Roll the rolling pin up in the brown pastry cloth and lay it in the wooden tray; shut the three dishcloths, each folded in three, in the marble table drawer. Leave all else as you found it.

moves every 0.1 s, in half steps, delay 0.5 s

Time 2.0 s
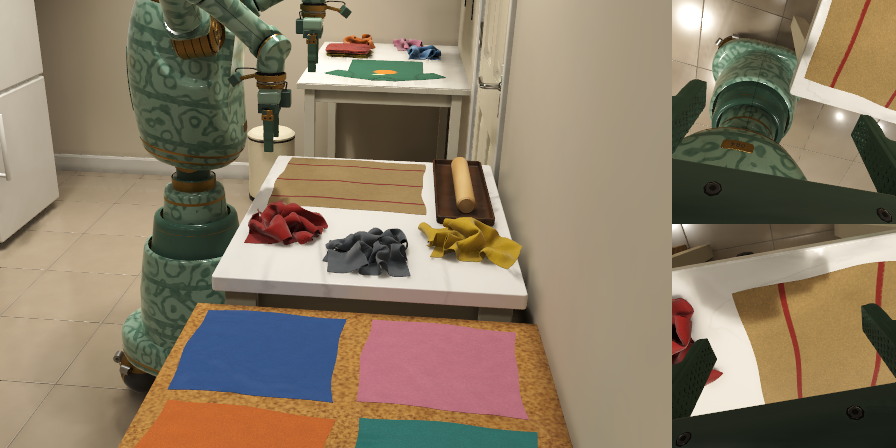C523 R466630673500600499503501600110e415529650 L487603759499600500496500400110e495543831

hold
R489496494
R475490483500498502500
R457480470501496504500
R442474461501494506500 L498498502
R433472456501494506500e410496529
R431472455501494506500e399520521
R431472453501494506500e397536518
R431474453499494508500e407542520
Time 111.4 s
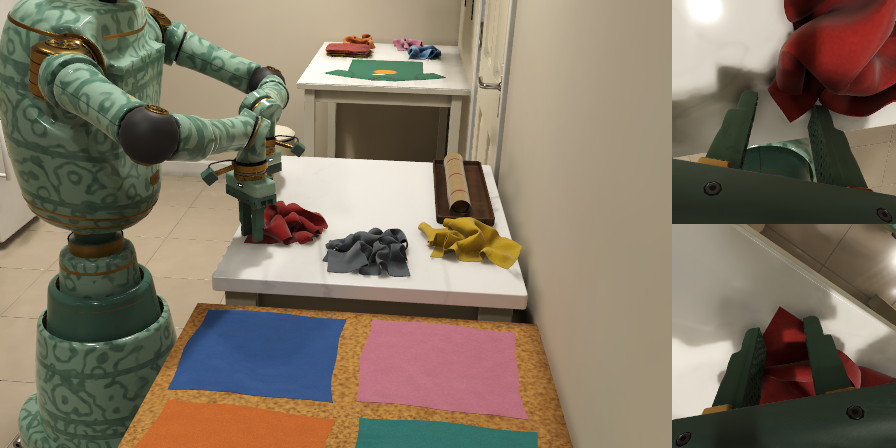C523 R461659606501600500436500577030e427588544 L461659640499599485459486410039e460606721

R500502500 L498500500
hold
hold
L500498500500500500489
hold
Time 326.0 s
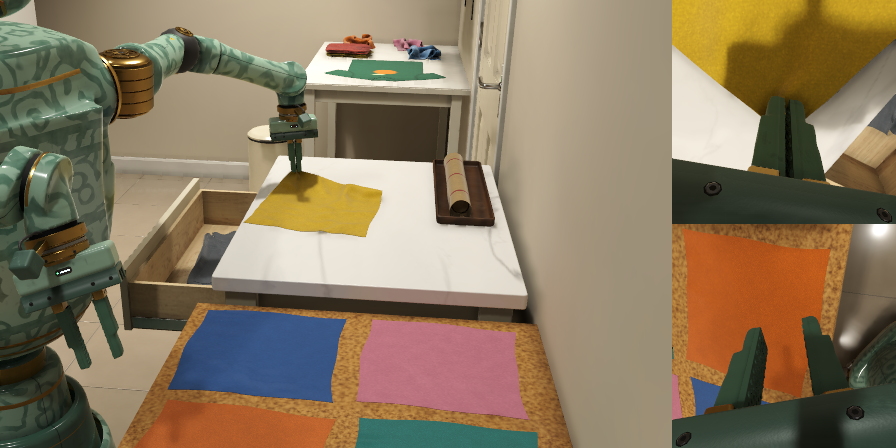C523 R432629444531593479406526479029e366583403 L480652692507600500401507484002e419574654

L519498475 B491504505
L521498473500502500500 B490505505
L521498471 B489505506
L524500466500502498500e506504501 B488506507
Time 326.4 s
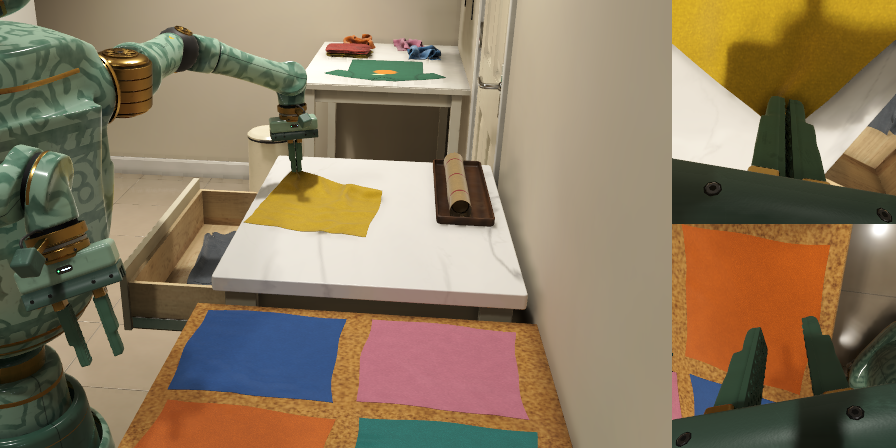C523 R432629446531593479406526479029e366583405 L480652692507600499401507484002e418573655

L527500464500504498500 B488506507
L527498464500504500500 B487507506
L529498460 B486507507
L529500460498504500500 B486507508
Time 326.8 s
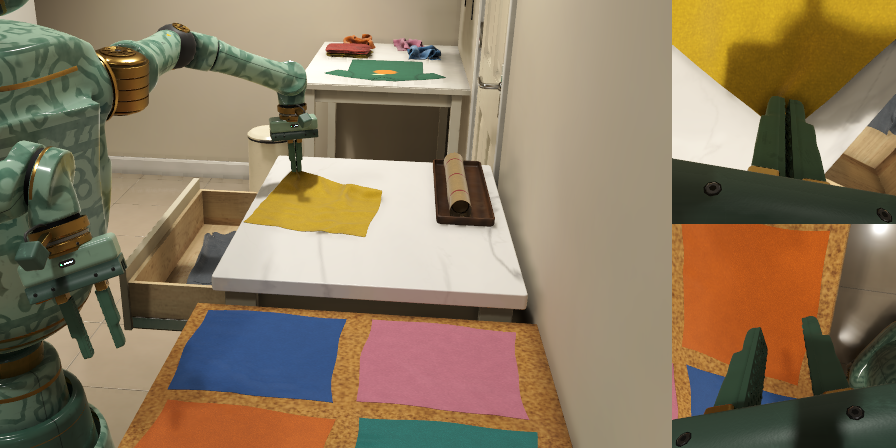C523 R431629450531593479406526477029e365583409 L480652691507600499401506484002e416572660

L527500460 B486507508
L530498459500504500500 B486507508
L532498459 B486507508
L529498460500502500500 B486507508
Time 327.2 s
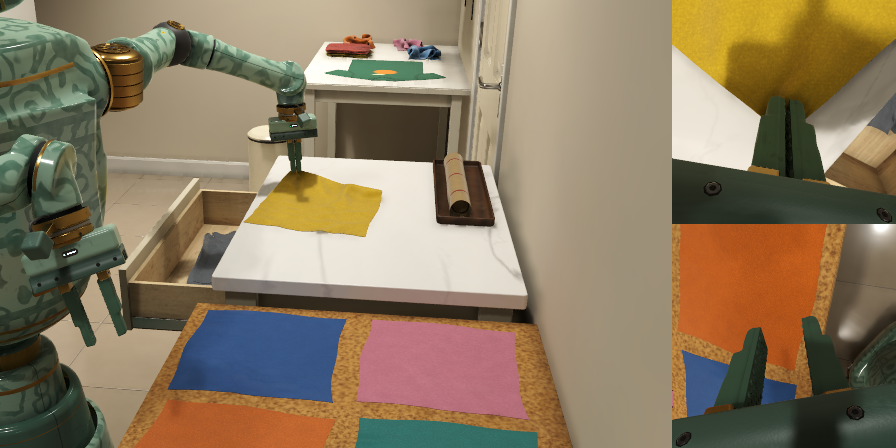C523 R430629457532593480407526475029e365583414 L480652692507600500401507484002e413572666

L529500460500504500500 B486507507
L529498460 B486507507
L527498462500502500500 B487507507
L524500466500504500500 B488507507
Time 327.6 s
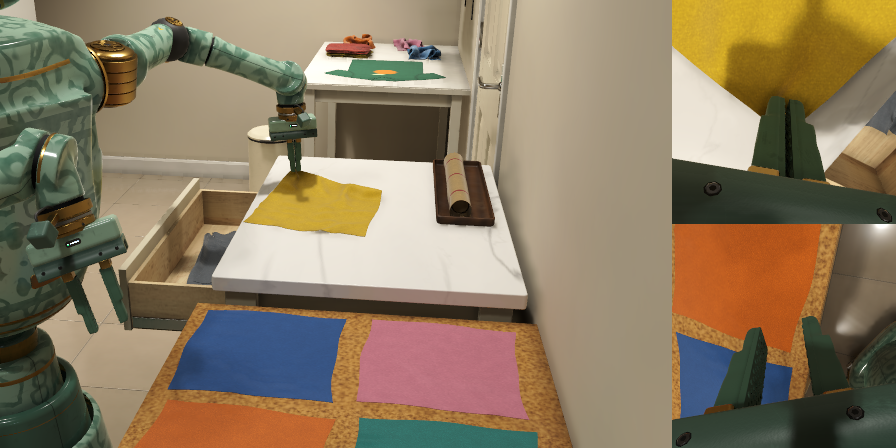C523 R429629465532593481407526473029e365583421 L480652692507600499401507485002e410571673

L524500468 B488506506
L524498470 B489505506
L519498473500502498500 B491505505
L516498476e511508498 B492504504
